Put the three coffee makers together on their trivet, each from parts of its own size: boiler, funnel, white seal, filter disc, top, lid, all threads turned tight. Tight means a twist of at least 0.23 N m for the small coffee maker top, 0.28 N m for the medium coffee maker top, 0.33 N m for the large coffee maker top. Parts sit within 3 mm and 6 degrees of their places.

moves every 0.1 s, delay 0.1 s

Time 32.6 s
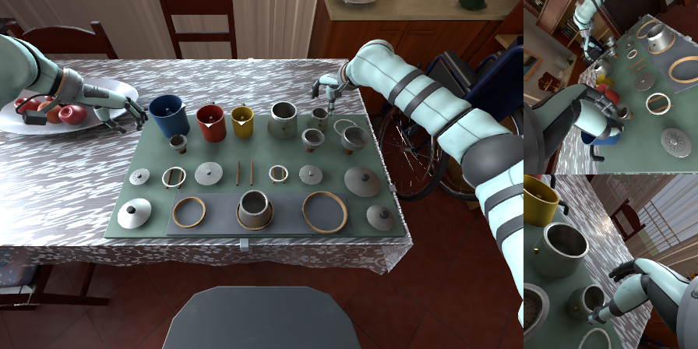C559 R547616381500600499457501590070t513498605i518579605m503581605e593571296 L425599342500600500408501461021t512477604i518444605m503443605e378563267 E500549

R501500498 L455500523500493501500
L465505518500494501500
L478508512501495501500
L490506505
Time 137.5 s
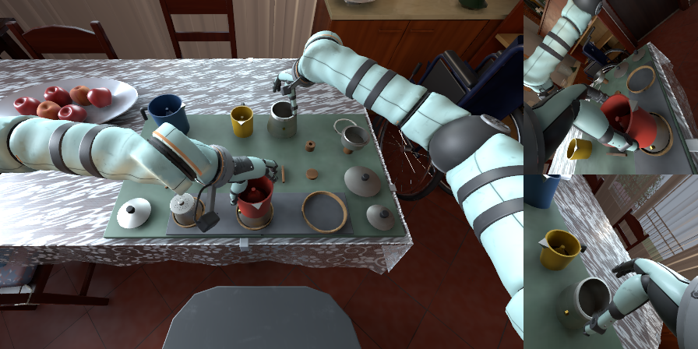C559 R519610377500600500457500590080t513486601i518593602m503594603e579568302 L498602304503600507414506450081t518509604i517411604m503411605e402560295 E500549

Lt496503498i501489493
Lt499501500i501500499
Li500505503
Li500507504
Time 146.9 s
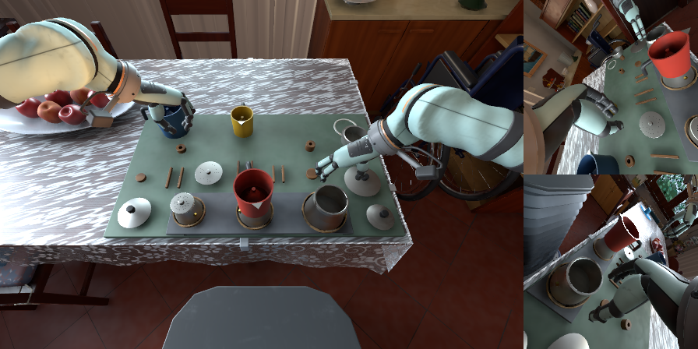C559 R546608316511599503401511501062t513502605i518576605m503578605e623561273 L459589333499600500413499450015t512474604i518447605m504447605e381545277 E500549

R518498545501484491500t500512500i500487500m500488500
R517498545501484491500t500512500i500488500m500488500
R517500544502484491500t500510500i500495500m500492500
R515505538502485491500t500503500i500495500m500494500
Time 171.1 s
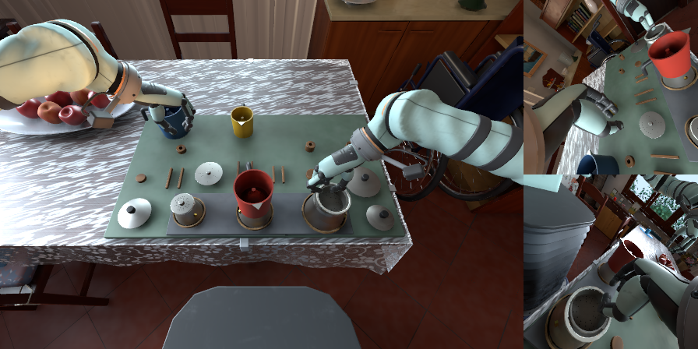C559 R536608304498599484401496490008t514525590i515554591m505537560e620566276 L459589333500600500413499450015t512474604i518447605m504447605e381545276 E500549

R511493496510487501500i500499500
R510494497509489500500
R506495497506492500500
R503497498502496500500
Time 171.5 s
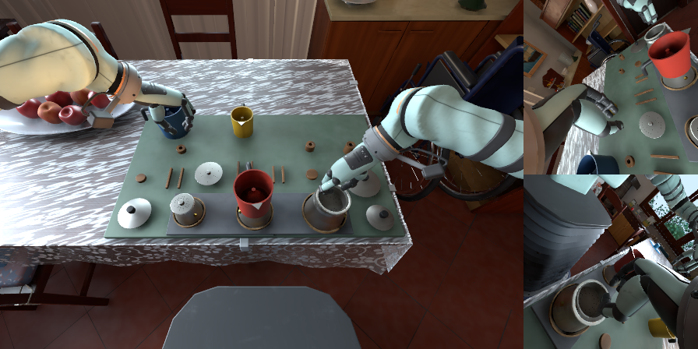C559 R541606304498600497404497473008t514525590i515554591m506536562e622564273 L459589333499600500413499450015t512474604i518447605m504447605e381545276 E500549

hold
R500499499500500500500
hold
R500498499
hold
Rt500496505i499507504m499501504
Rt500480512i498525507m499509519
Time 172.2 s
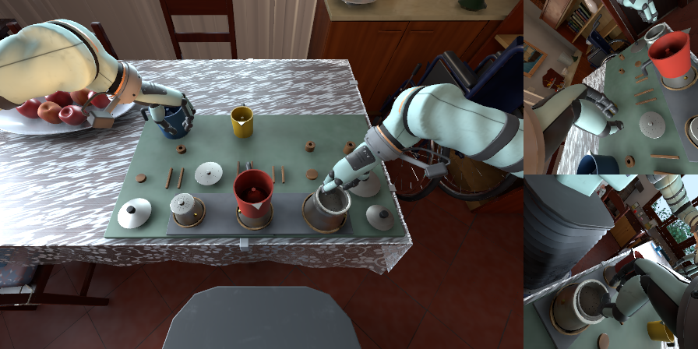C559 R541606304498600499405498469008t514525590i515554591m506536562e623564272 L459589333499600500413499450015t512474604i518447605m504447605e381545276 E500549

Rt500459509i499539505m497539534
Rt498452495i502542497m499566525
Rt497465489i504531491m499565508
Rt498481488i503518492
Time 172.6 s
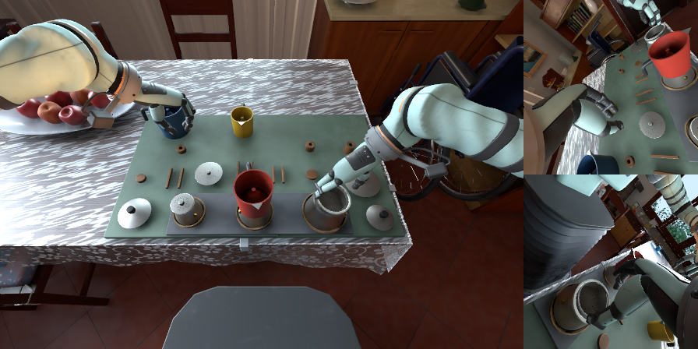C559 R541606304498600499405498469080t514488602i514592598m504570597e623564272 L459589333499600500413499450015t512474604i518447605m504447605e381545276 E500549

Rt500493493i503508495
hold
R500500499t501502502i501496503m500497503
R500506499500497500500t500509507i500490507m500490507
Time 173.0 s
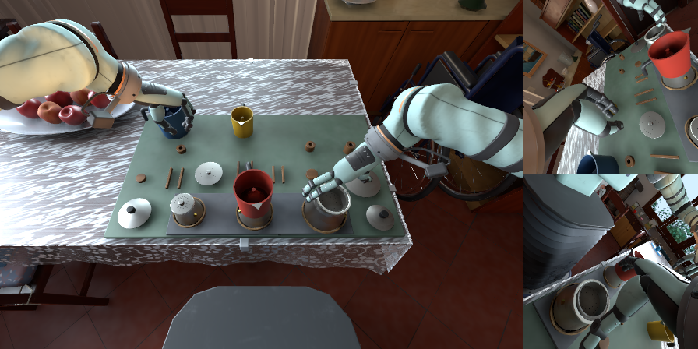C559 R541606304498600499405498469080t513469590i518610590m503610591e623564272 L459589333499600500413499450015t512474604i518447605m504447605e381545276 E500549

R500512499500494500500t500512509i500488509m500487509
R500515499501493500500i500489508m500487508
R500516499501494500500i500490507m500489507
R500511499500496500500t500503502i500495503m500496503
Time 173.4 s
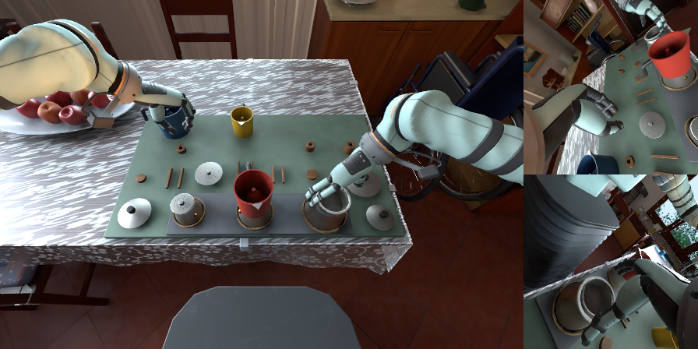C559 R541611304498600499407498462080t513480598i518599599m503598600e621567273 L459589333499600500413499450015t512474604i518447605m504447605e381545276 E500549

R500505499t500504502i500494503m500496502
R500501499t500505503m500498501
Rt500502501
Rt500501500i500495502m500497501
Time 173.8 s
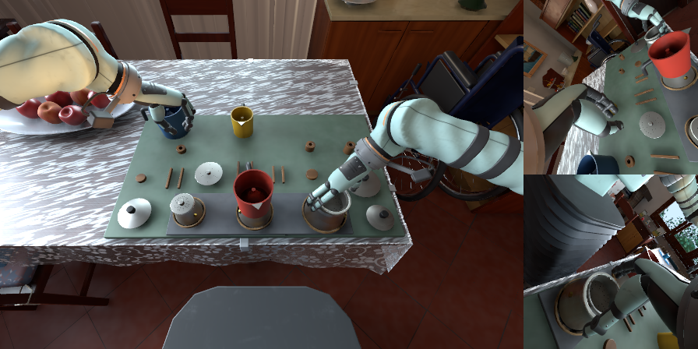C559 R541614304498600499409498459080t513484600i518592603m503592604e620570273 L459589333499600500413499450015t512474604i518447605m504447605e381545276 E500549

Rt500504502i500497502m500497501
Rt500510503m500495500
R500499499t500510503i500497501m500495500
Rt500503501i500495500m500495500
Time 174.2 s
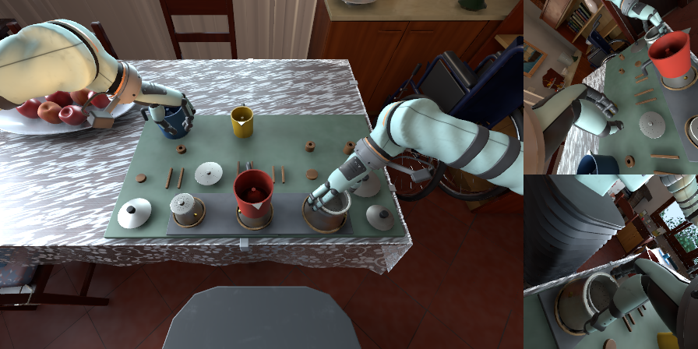C559 R541614304498600499409498459080t513489603i518587605m503588605e620570273 L459589333499600500413499450015t512474604i518447605m504447605e381545276 E500549

Rt500502500i500497500m500496500
Rt500502500i500500499
Rt500507501i500503499
Rt500511502i500501500m500498500
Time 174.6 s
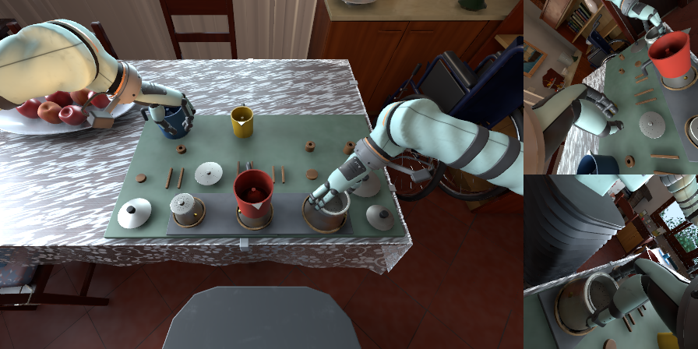C559 R541614304498600499409498459075t513494604i518581607m503583605e620570273 L459589333499600500413499450015t512474604i518447605m504447605e381545277 E500549

Rt500514503i500497501m500497501
Rt500512502i500495501
Rt500512501i500493501m500495500
hold
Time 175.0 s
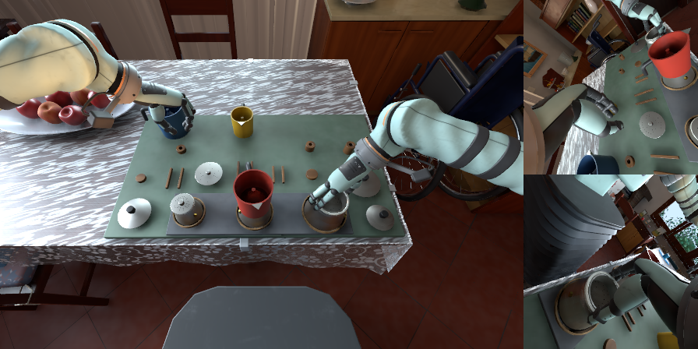C559 R541614304498600499409498459072t512498605i518583606m503582605e620570273 L459589333499600500413499450015t512474604i518447605m504447605e381545276 E500549

hold
Rt501509501i500495501m500497500
Rt500503500i500499500m500499500
Rt500500501i500501500m500501500
Rt500499500i500501500m500502500
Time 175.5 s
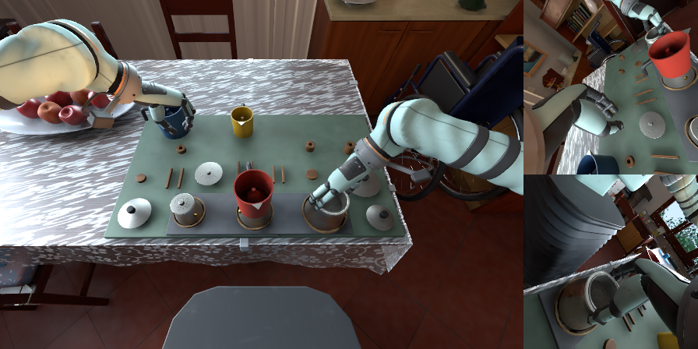C559 R541614304498600499409498459072t512497605i518582606m503582605e620570273 L459589333499600500413499450015t512474604i518447605m504447605e381545276 E500549

Rt500499500i500502500m500502500
Rt500498499i500502499m500503500
Rt500498500
Rm500502500
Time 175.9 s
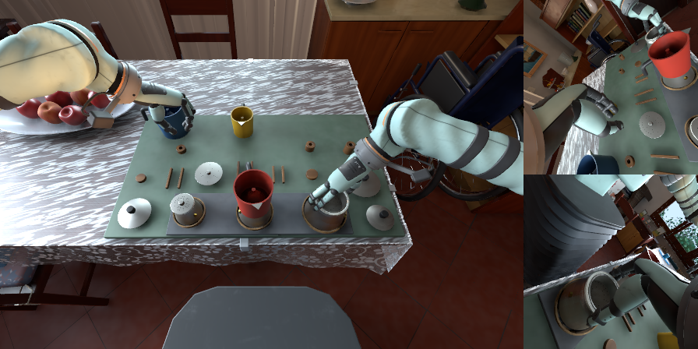C559 R541614304498600499409498459077t512495605i518585606m503584605e620570273 L459589333499600500413499450015t512474604i518447605m504447605e381545276 E500549

hold
hold
Ri500504499
hold
hold
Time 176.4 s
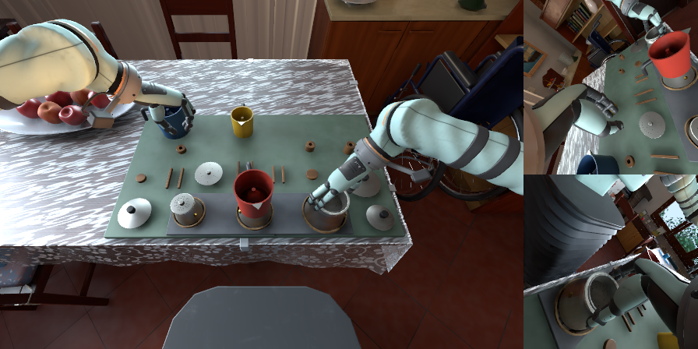C559 R541614304498600499409498459079t512493604i518584606m503586605e620570273 L459589333499600500413499450015t512474604i518447605m504447605e381545276 E500549

Rt500498499i500503499m500503500
Rt500497499m500504500
Ri500502499m500503500
Rt501498499
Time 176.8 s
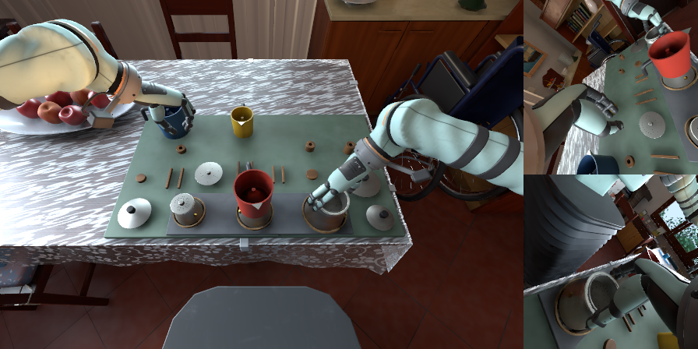C559 R541614304498600499409498459080t512492604i518587605m503588605e620570273 L459589333499600500413499450015t512474604i518447605m504447605e381545276 E500549

hold
Rt500499500i500503499
Rt500499500
hold
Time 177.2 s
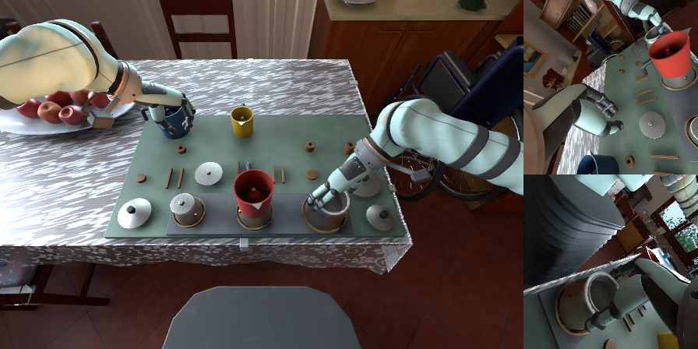C559 R541614304498600499409498459080t513490603i518586605m503590605e620570273 L459589333499600500413499450015t512474604i518447605m504447605e381545276 E500549

hold
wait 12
R501487499500502500500t500501500i500501500m500499500 L507496499500502499500
R503475502500505500500 L513498499501505499500
R513472512500510500500 L512514499501509499500
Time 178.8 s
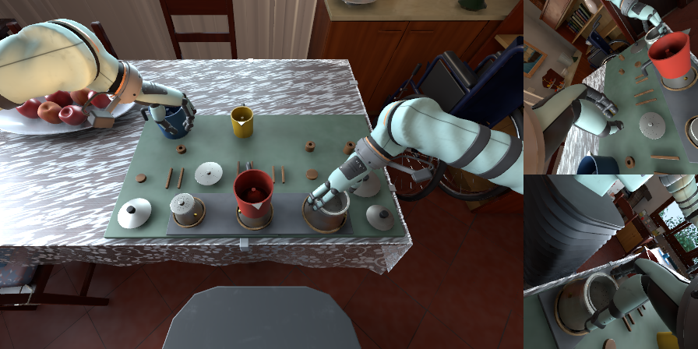C559 R541612304498600499408498460080t513490603i518588605m503589605e621568273 L460589333500600499413500451015t512474604i518447605m504447605e382545277 E500549

R525474523500515499500 L508533499500512498500
R533483531500518499500 L505542499500514498500
R537493535500519500500 L503544499501514498500
R538498536500518500500 L502544499501513498500
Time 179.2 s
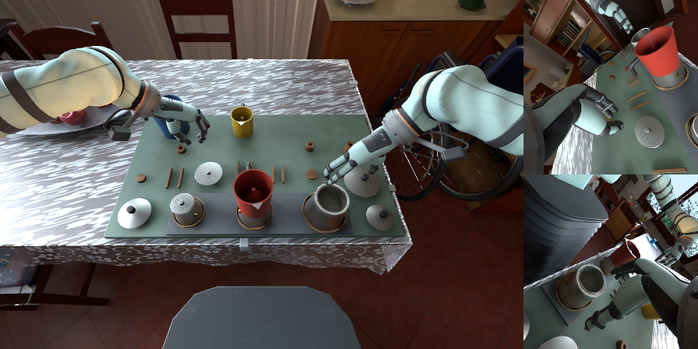C559 R551602313499600499402499480080t513491603i518589604m503589605e625560270 L464601333502600500406502467015t512474604i518447605m504447605e385555280 E500549

R538499536500518499500 L501543499501513499500
R538499536501518499500 L500538499501512499500
R538499536501518499500 L499531498501510499500
R538499535501519499500 L499518498
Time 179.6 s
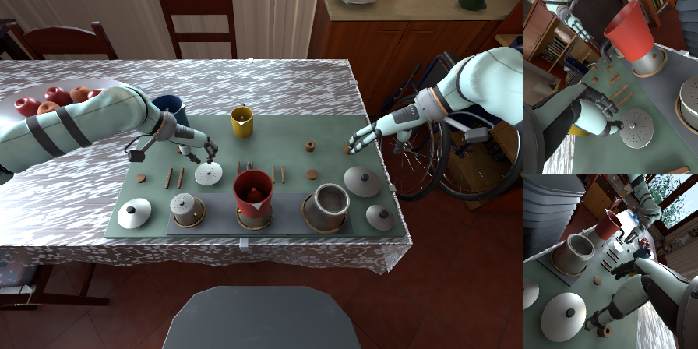C559 R566602327498600499400499504080t513491603i518589604m503589605e627558267 L465618333504600500401504484015t512474604i518447605m504447605e388568281 E500549

R538499535501519499500 L500507499
R538499536500518499500
R535501534500517498500 L500499499500500500500
R527505526501515498500
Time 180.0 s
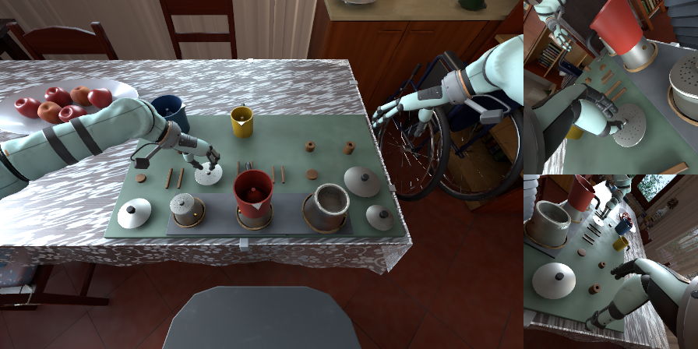C559 R585602346498600499406499535080t513491603i518589604m503589605e625558270 L464626333505600500401505491015t512474604i518447605m504447605e389571281 E500549

R518509517501511499500
R508506508
R501502501
R499499498501501499500
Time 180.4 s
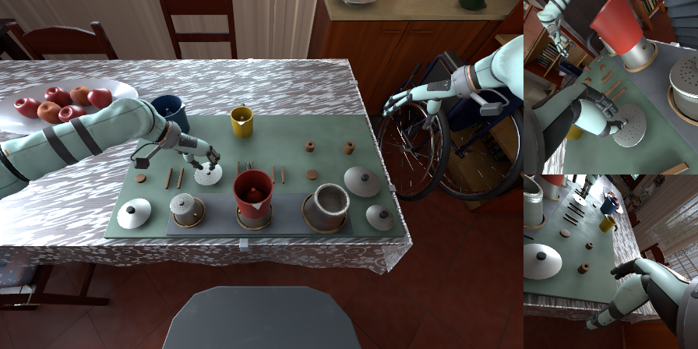C559 R594605354499600499413500550080t513491603i518589604m503589605e623560273 L464626333505600500401505491015t512474604i518447605m504447605e389571281 E500549

hold
hold
hold
hold
R499499499 L499499499
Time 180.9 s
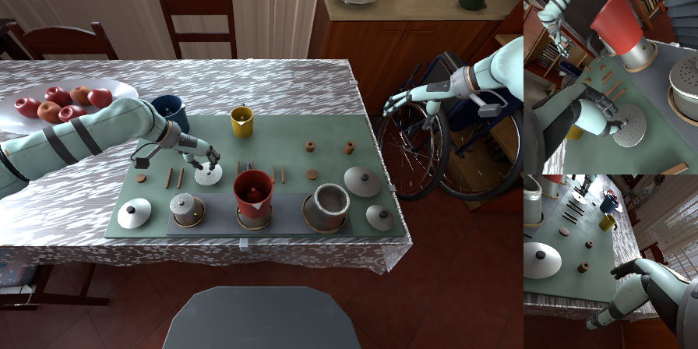C559 R594605354500600500414500550080t513491603i518589604m503589605e623560272 L464626333505600500401505491015t512474604i518447605m504447605e389571281 E500549

L498499499
hold
R499498499
hold
hold
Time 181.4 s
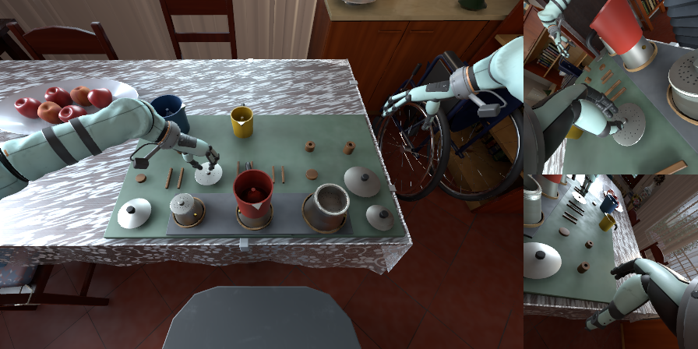C559 R593605354500600500414500550080t513491603i518589604m503589605e623560272 L464626333505600500401505491015t512474604i518447605m504447605e389571281 E500549

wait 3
L500507499
L501514499
L501512499
L499506499
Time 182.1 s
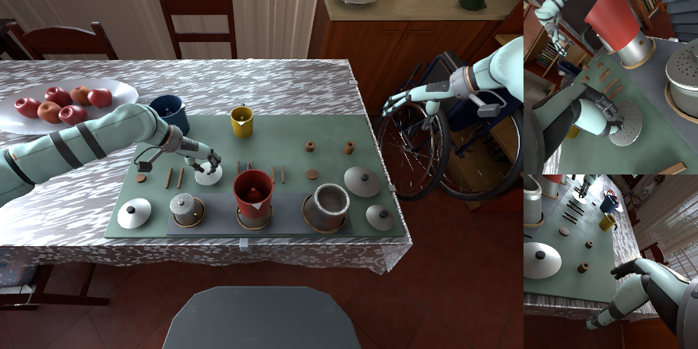C559 R593605354500600500414500550080t513491603i518589604m503589605e623560272 L464629333505600500401505491015t512474604i518447605m504447605e390573281 E500549

L499502499
hold
hold
Lt500498500i500503500m500502500
Lt500496500i500505500m500504500
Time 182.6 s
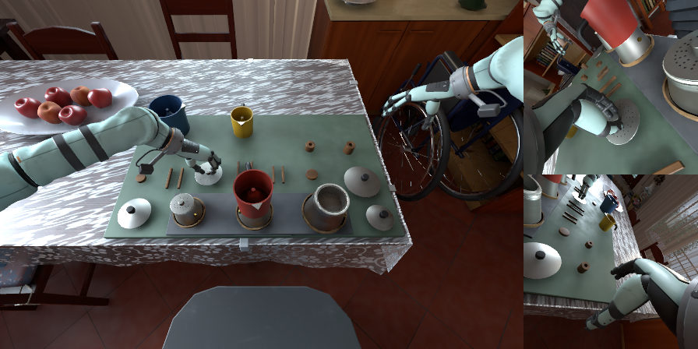C559 R593605354500600500414500550080t513491603i518589604m503589605e623560272 L464631333505600500401505491015t512474604i518447605m504447605e390575280 E500549

Li500505500m500504500
Lt500496500i500506500m500505500
Lt500501500i500501500m500505500
Lm500505500
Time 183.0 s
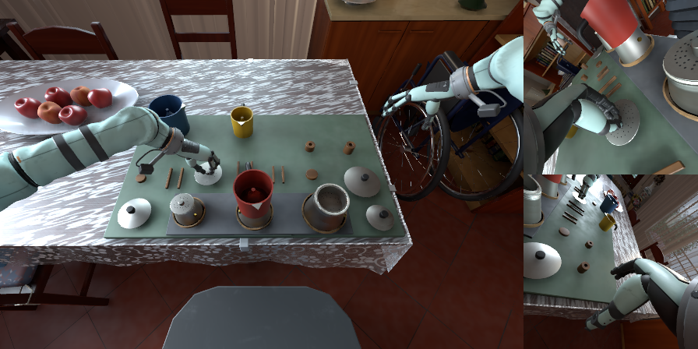C559 R593605354500600500414500550080t513491603i518589604m503589605e623560272 L464631333505600500401505491007t512471605i518451606m504452605e390575280 E500549

Lm500505500
Lt501498500i500503499m500500499
Lt501493498i500506498m500500499
Lt501494499i500504499m500499500
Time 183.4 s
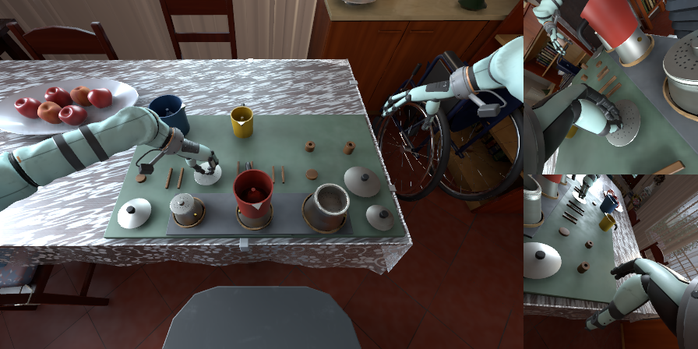C559 R593605354500600500414500550080t513491603i518589604m503589605e623560272 L464631333505600500401505491007t513473605i518452606m504455605e390575280 E500549

Lt500495499
Li499504499m500501500
Lm500501499
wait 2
L500491499
L500482499
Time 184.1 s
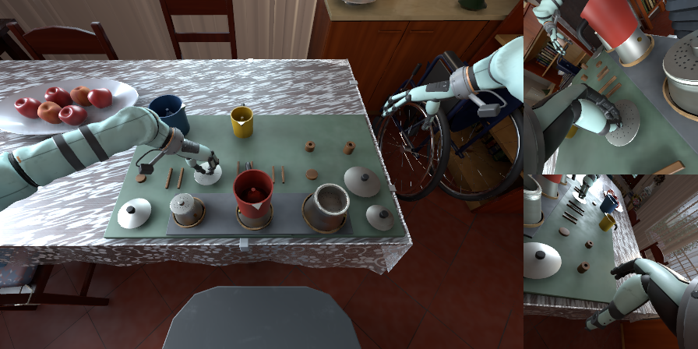C559 R593605354500600500414500550080t513491603i518589604m503589605e623560272 L464631333505600500401505491005t512471605i518452606m503455605e390575280 E500549

L499468499
L500455499
L502448498
L507447497t501494498i500505498
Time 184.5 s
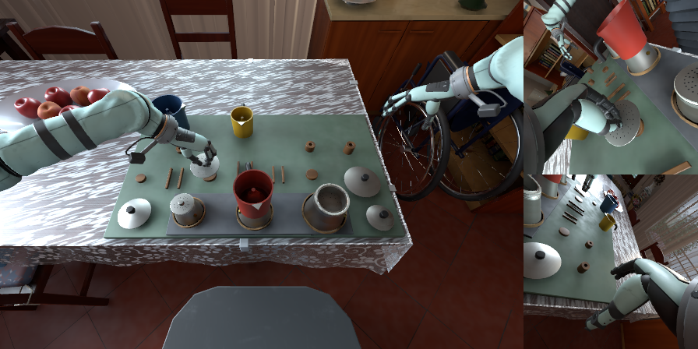C559 R593605354500600500414500550080t513491603i518589604m503589605e623560272 L464618333505600500401505491005t512471605i518452606m503455605e388567281 E500549

L519453492t501493498
L532462487i500506498m500502500
L542475484
L548486481
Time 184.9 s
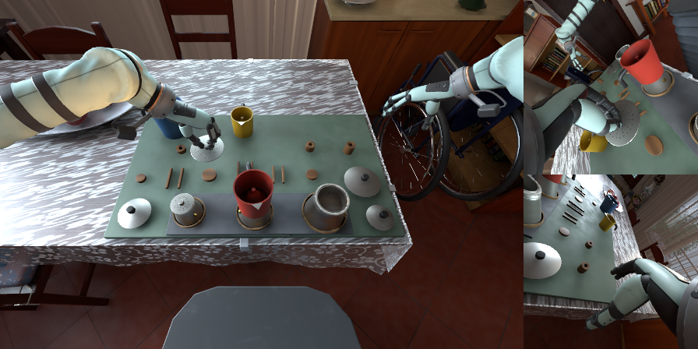C559 R593605354500600500414500550080t513491603i518589604m503589605e623560272 L473599330505600500401505491005t512471604i518453605m503454605e390557285 E500549

L550493480t501495499i499504499m500501500
L550497480m500501499
L551498479t501493498i499505498
L551498480i500506498
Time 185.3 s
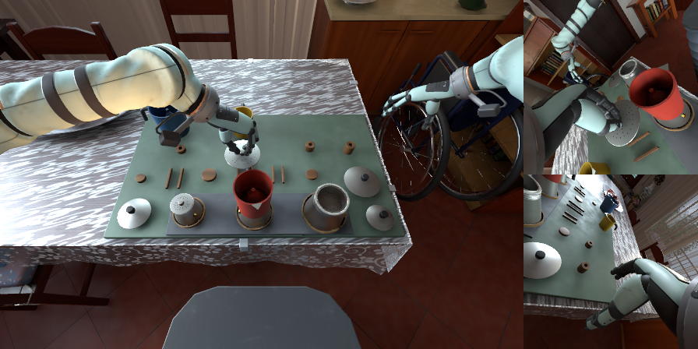C559 R593605354500600500414500550080t513491603i518589604m503589605e623560272 L494595321505600500401504491005t512471605i518452606m503455605e401556295 E500549

L551499480
L550499480
L550499480
L550500479
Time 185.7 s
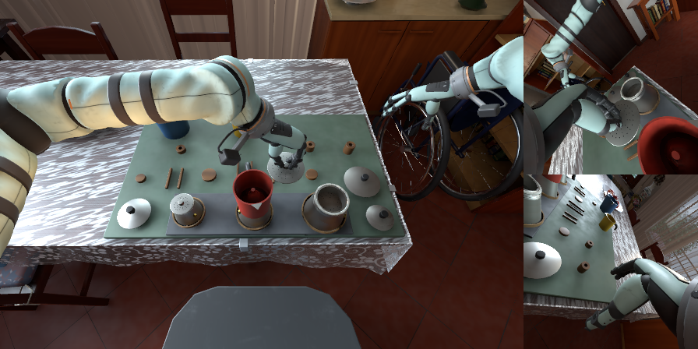C559 R593605354500600500414500550080t513491603i518589604m503589605e623560272 L517595313505600500401504491004t512471604i518453606m503455605e419556304 E500549

L548506481
L542514483
L526525489
L509532495
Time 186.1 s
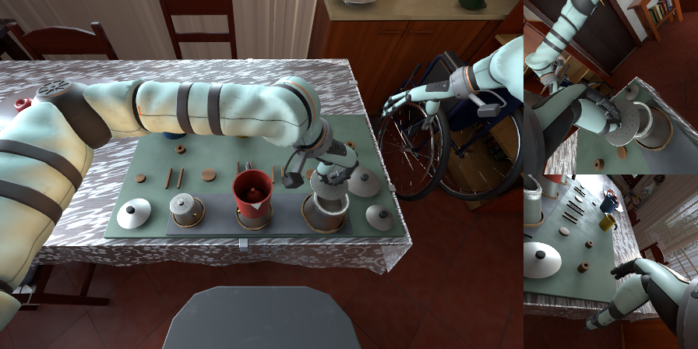C559 R593605354500600500414500550080t513491603i518589604m503589605e623560272 L538599305504600500401504491004t512471604i518453606m503455605e439558307 E500549

L500523498
L498509499t502494499
L499502499t502495499i499505498
hold
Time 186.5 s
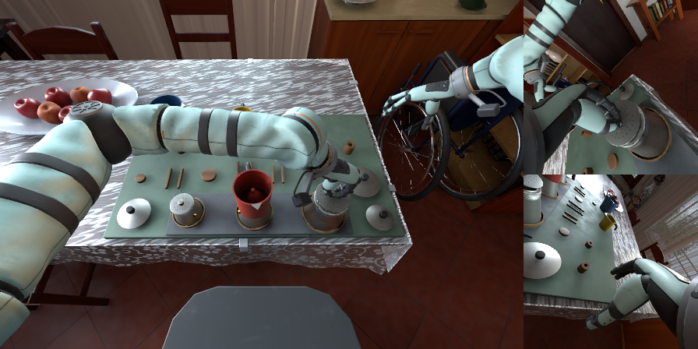C559 R593605354500600500414500550080t513491603i518589604m503589605e623560272 L541609304505600500401505491004t512471604i518453606m503455605e442565306 E500549

hold
hold
hold
hold
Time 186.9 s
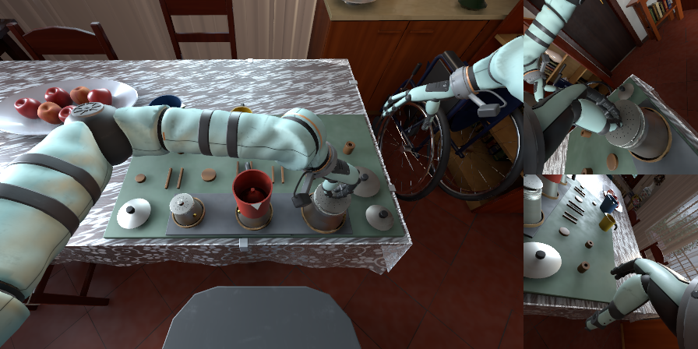C559 R593605354500600500414500550080t513491603i518589604m503589605e623560272 L541609304505600500401505491005t512471605i518453606m503455605e442565306 E500549

L498498499
Lm501500500
hold
hold
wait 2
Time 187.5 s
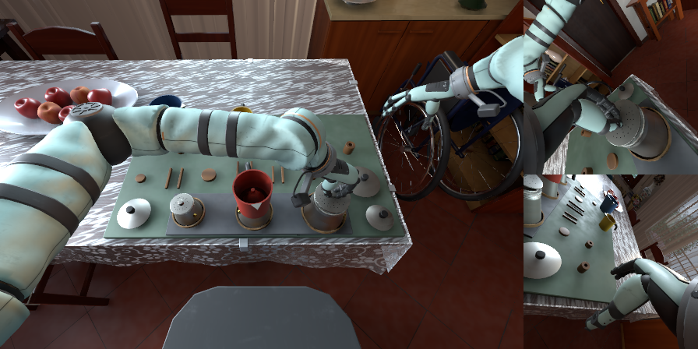C559 R593605354500600500414500550080t513491603i518589604m503589605e623560272 L540609304505600500401505491005t513471605i518453606m504455605e442565306 E500549

hold
L499502499499500500500
L500505499498500501500
L500505499498500501500
L499503499t501496499i499504499
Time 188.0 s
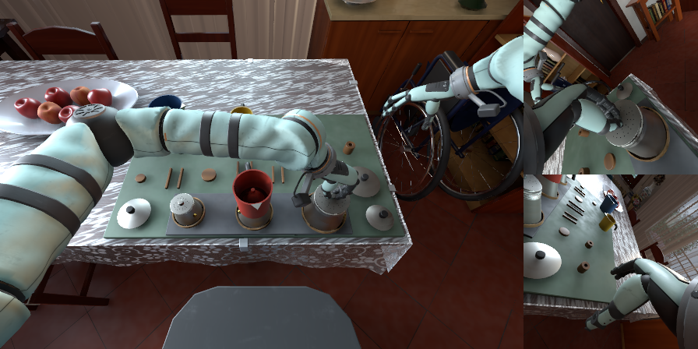C559 R593605354500600500414500550080t513491603i518589604m503589605e623560272 L541611304504600498401504491005t513471605i518453606m504455605e442566306 E500549

Lt500499500i500501500
Lt500501500i500499500m500499500
Lt500501500m500498500
Lt500502500i500498500m500497500
Lt500503500i500498500m500497500
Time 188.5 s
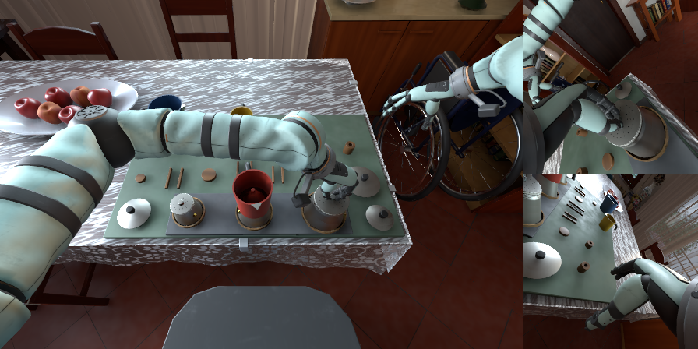C559 R593605354500600500414500550080t513491603i518589604m503589605e623560272 L541611304504600498401504491007t512472605i518451606m504454605e442566305 E500549

Lt500504500i500496500m500496500
Lt500502499m500496500
Lt500500499
Lt500499500
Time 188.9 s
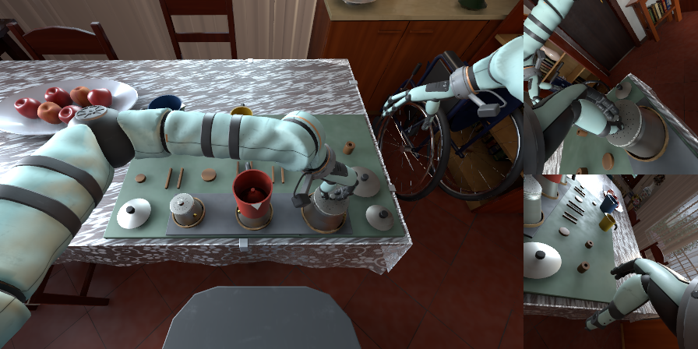C559 R593605354500600500414500550080t513491603i518589604m503589605e623560272 L541611304504600498401504491015t512476605i518448606m504449605e442566305 E500549

Lm499499500
hold
hold
R489492501500501500500 L499486499498498498500
R477487503500502500500 L497474499496496496500t500502500i500498500m500497501
